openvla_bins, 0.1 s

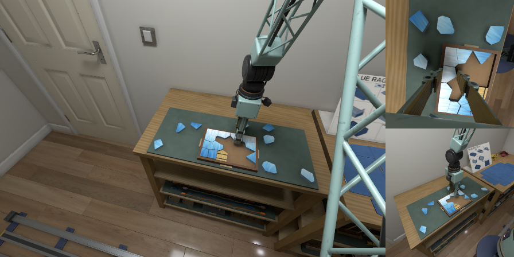R 215 30 822, 0 68 73, -24 71 -66, 49. Camera 674, 0 -68 -73

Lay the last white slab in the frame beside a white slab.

128 128 128 128 128 128 87
